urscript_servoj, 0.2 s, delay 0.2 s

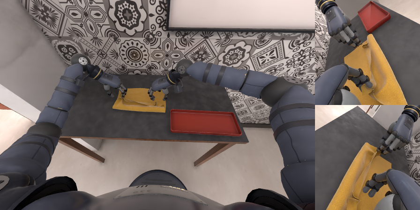R joints 82 25 -93 87 101 -49 -31, 530 19 61, 0 0 -100, 9 100 0, 43, tips 15 18 124, 24 76 125, 7 76 125, -10 41 65, -21 39 60. L joints 41 36 -21 85 80 -97 -61, 539 250 63, 0 0 -100, -8 100 0, 43, tips 15 -18 124, 24 -76 125, 6 -75 125, -10 -40 66, -22 -39 60. Torso joints 641. Base. Head 3 53. Camera 123 4 544, 60 3 -80, 5 -100 0
servoj([1.4228, 0.4450, -1.6220, 1.5131, 1.7554, -0.8634, -0.5336]) # right
rq_move(141) # right
set_thumb([0.015, 0.018, 0.124]) # right
set_index([0.024, 0.076, 0.125]) # right
set_middle([0.007, 0.076, 0.125]) # right
set_ring([-0.010, 0.041, 0.065]) # right
set_little([-0.021, 0.039, 0.060]) # right
servoj([0.7171, 0.6359, -0.3748, 1.4749, 1.4003, -1.6981, -1.0623]) # left
rq_move(142) # left
set_thumb([0.015, -0.018, 0.124]) # left
set_index([0.024, -0.076, 0.125]) # left
set_middle([0.006, -0.075, 0.125]) # left
set_ring([-0.010, -0.040, 0.066]) # left
set_little([-0.022, -0.039, 0.060]) # left
set_torso([0.641])
set_base([0.000, 0.000, 0.0000])
set_head([0.0521, 0.9297])

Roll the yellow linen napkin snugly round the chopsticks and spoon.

servoj([1.4125, 0.3203, -1.5602, 1.1529, 1.8985, -0.9766, -0.8022]) # right
set_middle([0.006, 0.076, 0.125]) # right
set_little([-0.021, 0.039, 0.059]) # right
servoj([0.9813, 0.4833, -0.4699, 1.0065, 1.3163, -1.6809, -1.2689]) # left
set_thumb([0.015, -0.017, 0.124]) # left
set_little([-0.021, -0.039, 0.059]) # left
set_base([0.000, 0.000, -0.0001])
